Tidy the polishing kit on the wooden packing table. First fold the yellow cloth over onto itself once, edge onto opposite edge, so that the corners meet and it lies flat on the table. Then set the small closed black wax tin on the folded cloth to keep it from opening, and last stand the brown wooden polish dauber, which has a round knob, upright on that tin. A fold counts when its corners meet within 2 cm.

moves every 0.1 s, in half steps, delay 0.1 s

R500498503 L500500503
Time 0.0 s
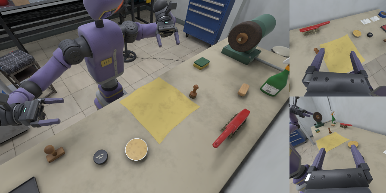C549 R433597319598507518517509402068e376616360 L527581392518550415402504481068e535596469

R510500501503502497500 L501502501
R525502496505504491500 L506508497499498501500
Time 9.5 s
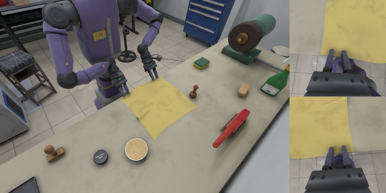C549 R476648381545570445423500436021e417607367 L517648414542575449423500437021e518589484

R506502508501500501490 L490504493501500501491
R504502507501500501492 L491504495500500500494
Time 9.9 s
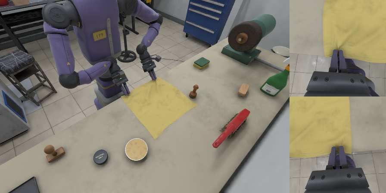C549 R478648382545571445423500436003e419608368 L516648413542575449423500436003e517591483

R499502501
R499502501500500500495
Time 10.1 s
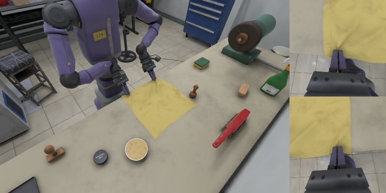C549 R478648382545571445423500436003e419608368 L516648412542575449423500436003e517591483

hold
hold
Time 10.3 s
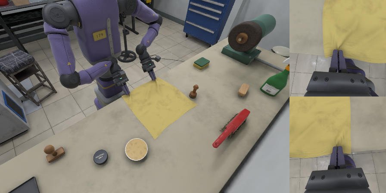C549 R478648383545571445423500436002e419608368 L516648412542575449423500436003e517591483

R503484494501498501500 L500484494503502503500
R510462487 L508462486
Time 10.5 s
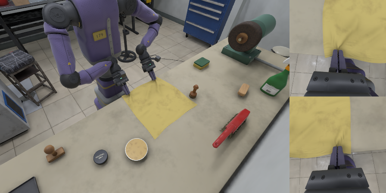C549 R478648383545571445423499436002e419607367 L516648412542576450423500436002e518590483

R519438474506500503500 L519438474504500504500
R526424464507502504500 L526424464507500504500
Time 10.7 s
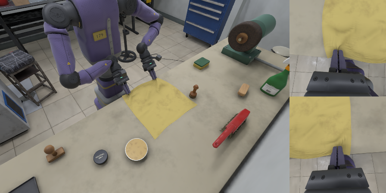C549 R480643380544572446423500436002e421605365 L517643410541577450423500437002e520588482

R531422455507500507500 L531422455509500505500
R538426448507500507500 L537428449509500505500
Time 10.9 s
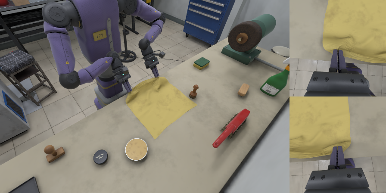C549 R484634376542575449423500436002e424601361 L521634406539579453423500437002e523586478

R544436442507500504500 L541438442507500507500
R549450436507500504500 L545450435507500507500
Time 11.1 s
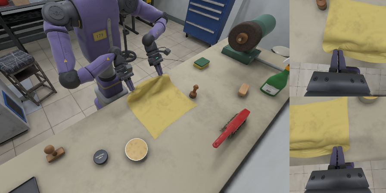C549 R488626370540577451423500436002e427597358 L525627400537581455423501437002e526586472

R555470431509500505500 L550470429507500507500
R556492426509502505500 L553492426507500507500
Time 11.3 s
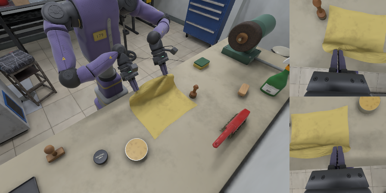C549 R495622363539580454423500436002e430592356 L531622392535584458423500437002e528587464

R555516428507502504500 L552516428507502507500
R550536432506500505500 L549536434507502504500
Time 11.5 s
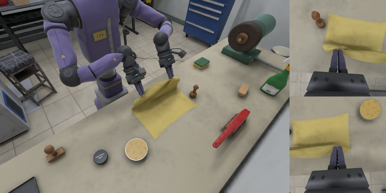C549 R501622354536582456423500437002e433590355 L537622384532586461422500437002e528588456

R546550436506500505500 L546552439507500504500
R544560442507500504500 L542560444507500504500
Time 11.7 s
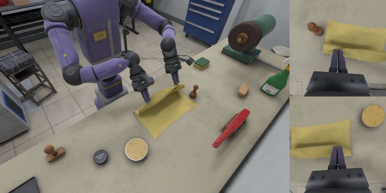C549 R507627347534585459423500437002e437589357 L543627376530588463422500438002e527590448

R538560448506500503500 L535560451506500503500
R533554454 L531554458504498501500
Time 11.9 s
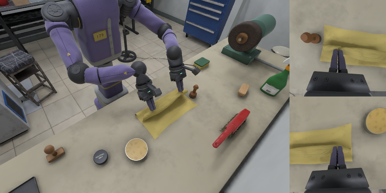C549 R513634340532586461423501437002e442589359 L548634370527590466422500438002e525590440

R525540465500500500500 L525542468
R516528474 L518530475499500499500
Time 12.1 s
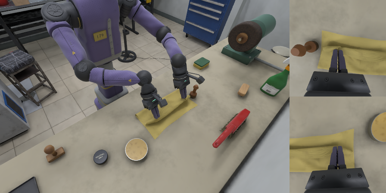C549 R517639336532587462422501437002e447588363 L552639365527591467422500437002e523590434

R504514487 L508516488
L500506500
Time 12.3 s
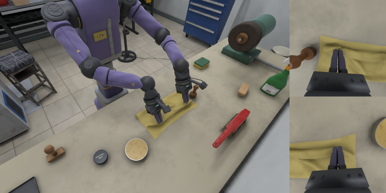C549 R519642333532587462422501437002e450587365 L554642362526590466422500437002e521590431

R493500502
hold
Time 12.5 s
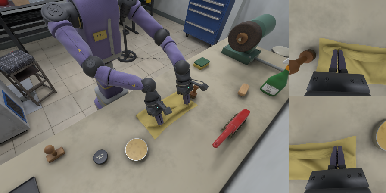C549 R519642333532587462422501437002e450587365 L554642362527590466422500437002e521590431

hold
hold
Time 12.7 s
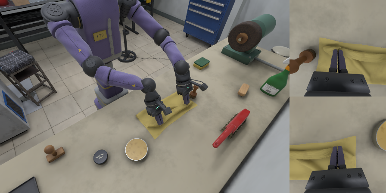C549 R519642333532587462422501437002e450587365 L554642363527590466422500437002e521590431

hold
R492498503 L494498503
R490498505 L493498504
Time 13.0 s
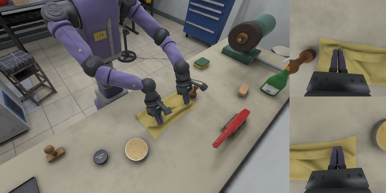C549 R519642333532587462423501437002e450587365 L554643363527590466422500437002e521590431

R490498505
hold
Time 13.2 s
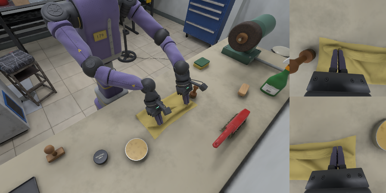C549 R518642333532587462422501437002e449588364 L554643363527590466422500437002e521591432

hold
R486476512 L488476516503500500500
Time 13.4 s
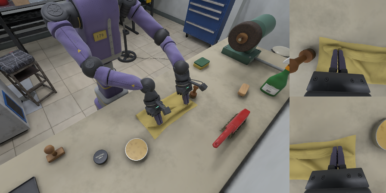C549 R518642333532587462423501437002e449588364 L554643363527590466422500437002e521591432

R478456523 L477454528506500503500
R468446536501500501500 L464444541506500505500
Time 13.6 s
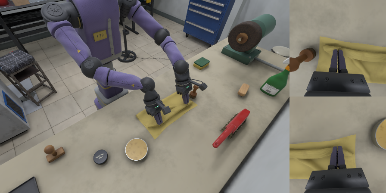C549 R517639335532587462422501437002e445588361 L552639365527591468422501437002e524590435

R462444544 L456444552507500507500
R458448551 L451452558507500507500
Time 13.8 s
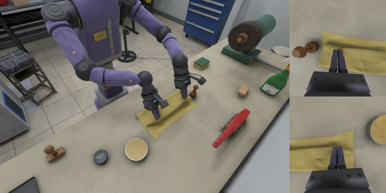C549 R513633339532587462423501437002e441588358 L548633369525592470422500437002e526589441

R456458552501500501500 L451460558509500505500
R459474546 L456474552509500505500
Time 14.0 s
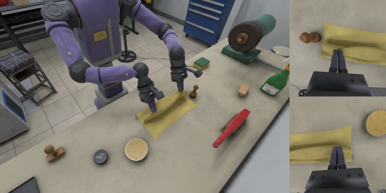C549 R509628344532587462423501437002e437588356 L543629376523593472422500437002e528588446

R468490536 L466488542506500505500
R490512510501500501500 L485512516506500505500
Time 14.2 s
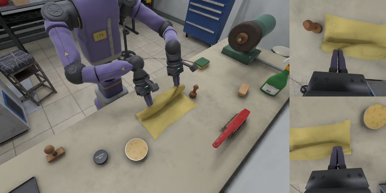C549 R505626349531587462423501437002e435589356 L539626381521594474422501437002e528588450

R512530481 L505530489507500507500
R529540461501500501500 L518540470507500507500
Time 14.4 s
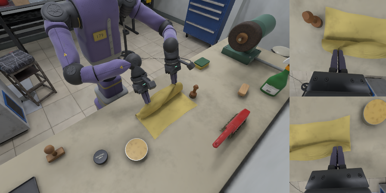C549 R505628349531587463423501437002e436590356 L539629382519595476422500437002e527588448

R537542452501500501500 L524542463509500505500
R538538451 L527538462507500504500
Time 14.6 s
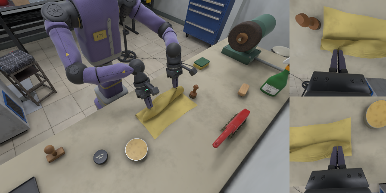C549 R509633344530588463423500437002e440589358 L541633378517596479422500437002e526589442

R536534454501500499500 L526534461506500505500
R529528461 L523526467504500504500
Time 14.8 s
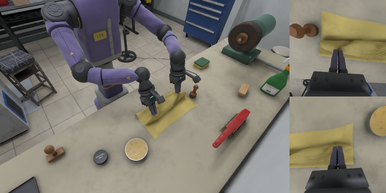C549 R514637339530588464422500437002e445588361 L545638373514597482422500437002e524589435

R522518468500500500500 L518518475504500501500
R509508484 L507508487
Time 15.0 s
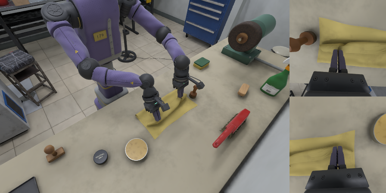C549 R517641334530589464422501437002e450586365 L548641370513598484422500437002e522588429

L500500497
R494496503
